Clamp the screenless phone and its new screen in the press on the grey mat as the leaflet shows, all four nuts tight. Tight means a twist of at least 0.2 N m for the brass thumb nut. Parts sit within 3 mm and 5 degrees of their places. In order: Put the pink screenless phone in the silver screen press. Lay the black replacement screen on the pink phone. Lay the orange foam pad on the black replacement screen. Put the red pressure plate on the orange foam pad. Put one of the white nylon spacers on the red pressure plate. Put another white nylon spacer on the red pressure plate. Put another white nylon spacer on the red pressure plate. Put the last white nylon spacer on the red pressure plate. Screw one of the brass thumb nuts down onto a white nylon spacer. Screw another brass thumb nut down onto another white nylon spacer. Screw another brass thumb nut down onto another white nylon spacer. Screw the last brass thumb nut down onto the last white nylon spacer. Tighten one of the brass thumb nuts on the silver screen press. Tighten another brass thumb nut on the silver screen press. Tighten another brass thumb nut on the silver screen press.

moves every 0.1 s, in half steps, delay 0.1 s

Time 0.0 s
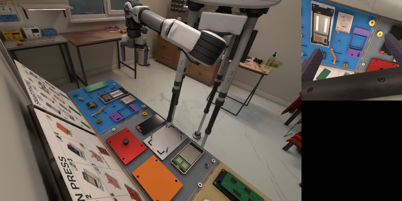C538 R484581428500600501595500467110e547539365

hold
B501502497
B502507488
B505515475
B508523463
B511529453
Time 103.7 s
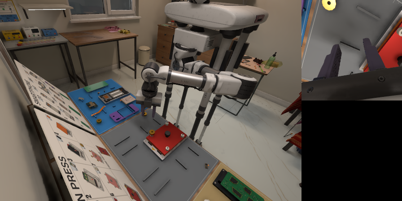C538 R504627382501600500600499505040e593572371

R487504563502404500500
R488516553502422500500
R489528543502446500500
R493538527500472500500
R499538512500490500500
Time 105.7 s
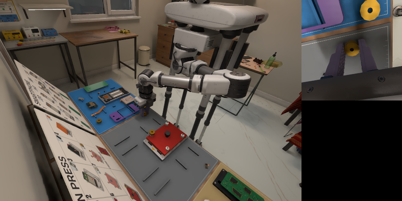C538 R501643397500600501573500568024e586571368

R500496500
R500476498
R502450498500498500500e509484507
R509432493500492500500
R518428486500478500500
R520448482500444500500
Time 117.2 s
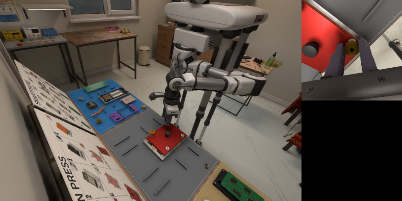C538 R529632373500600500512500599025e618582388

R502500500502616500500
R502500500502616500500
R502500498500614500500e498494500
R502502498500614500500e500484502
R500502498500614500500
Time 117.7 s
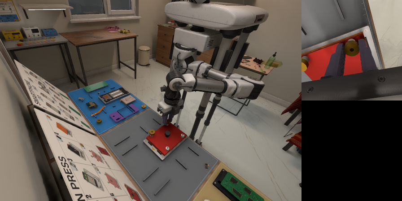C538 R529632373500600501587500549025e618585387

R500502498500616500500
R500500498500616500500e498508498
R500500498500614500500e502482502
R500502498502614500500
R500502498502616500500
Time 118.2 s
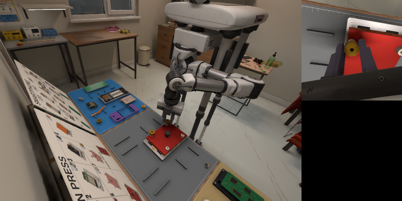C538 R529632373501600500586500450025e617584387

R500502498502608502515
R498500498500572502508
R498500500500534502500
hold
R500500500500502500500
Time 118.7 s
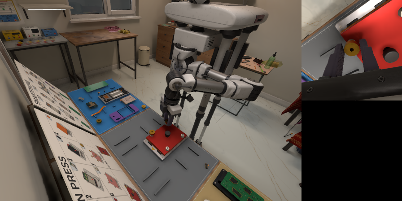C538 R529632373500600501537501407040e617587387

R500500500
hold
hold
hold
R500500500500454500500
R500500500500406500500
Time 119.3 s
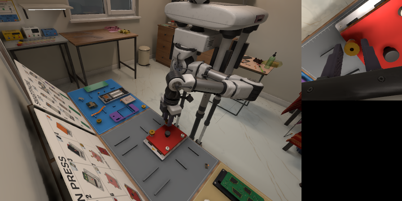C538 R529632373500600501548500412033e617586387

R500500500498386500500
R500500500498386498500
R500500500500386500500
R500500498500384500500
R500500500500384500500
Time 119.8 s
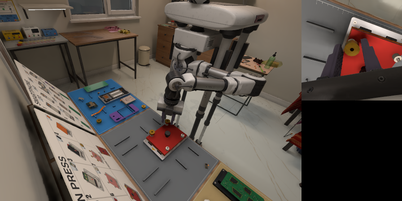C538 R529632373500600501599500486033e618581387

R500500500498386500500
R500500500498386500500
R500500500500384500500
R500500500500384500500
R502500500500386500500
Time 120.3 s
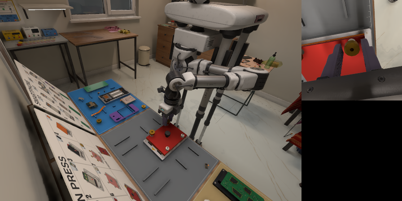C538 R529632373500600501562499578033e618574389

R500500500500386500500
R500500500500384500500
R500500500498384498500
R500500500498386498500
R500498500498386500500
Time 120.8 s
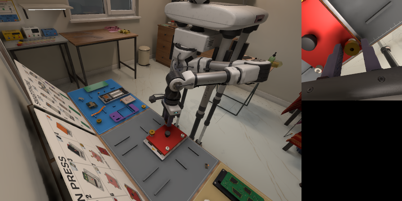C538 R529632373501600500454500589033e617564391

R500500498500384500500
R500500500500384500500e501484506
R500500500498386500500e502502500
R500500500498386500500
R500500500500386500500e500502500
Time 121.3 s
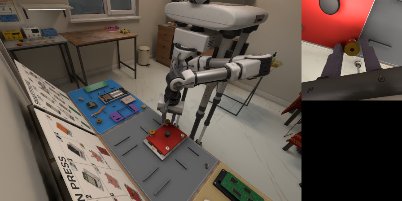C538 R529632373500600500401500516033e616560392

R500500500500384500500e500504500
R500500500500384500500e500498502
R500498500498386498500e498506496
R500500500498392498486
R498500500500428500500
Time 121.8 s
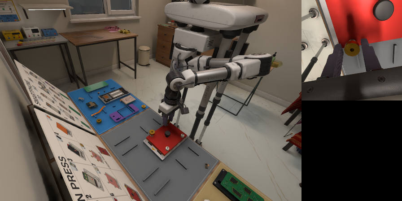C538 R529632373500600500436500423033e616560392

R500500500500474500500
R500500500500536500500
R500500500500586500500e507534491
R500500500500612500500
R500500500502616500500
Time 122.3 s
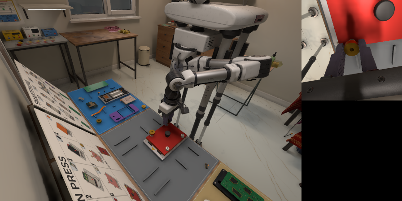C538 R529632373500600500424500436025e617561392

R500500500502614500500
R500500500502614500500
R500500500502616502500
R500500500502616502500
R500500500502614502500e503538494
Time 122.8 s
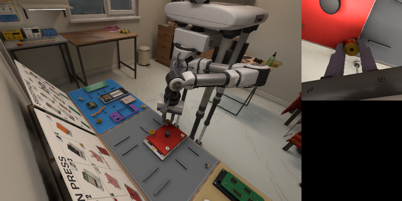C538 R529632373500600501410500543025e618571389

R500500500502614502500
R500500500502616502500
R500500500500616500500
R500502500502614500500
R500502500502614500500
